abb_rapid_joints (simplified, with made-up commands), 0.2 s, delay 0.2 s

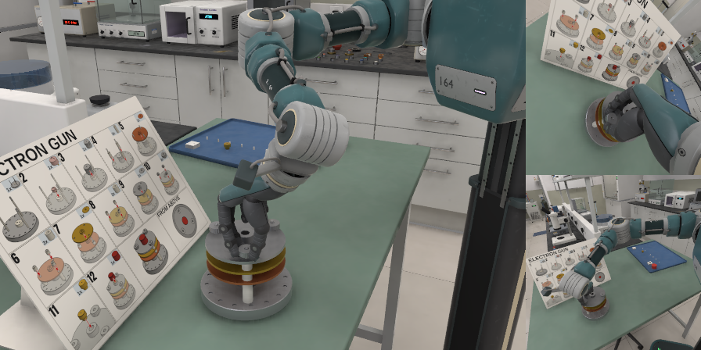R joints 87 3 -101 80 67 -108 143, 552 53 120, 1 2 -100, 39 -92 -1, 16, tips 15 28 124, 25 56 126, 6 62 127, -11 43 56, -22 42 51. Torso joints 760. Base. Camera 805 635 523, -40 -82 -41, -90 44 -1
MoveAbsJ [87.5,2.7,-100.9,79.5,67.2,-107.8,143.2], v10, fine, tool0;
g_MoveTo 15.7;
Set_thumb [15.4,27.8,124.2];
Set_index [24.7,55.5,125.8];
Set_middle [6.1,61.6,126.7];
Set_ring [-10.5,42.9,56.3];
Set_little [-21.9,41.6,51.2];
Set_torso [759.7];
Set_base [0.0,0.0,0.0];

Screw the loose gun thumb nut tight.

MoveAbsJ [89.1,3.2,-103.2,82.4,68.3,-105.4,141.7], v60, fine, tool0;
g_MoveTo 23.1;
Set_thumb [14.0,21.8,124.0];
Set_index [24.2,62.0,124.6];
Set_middle [6.0,67.4,125.6];
Set_ring [-10.6,42.0,57.2];
Set_little [-21.7,41.1,52.2];
Set_torso [761.6];
Set_base [0.2,0.0,0.0];
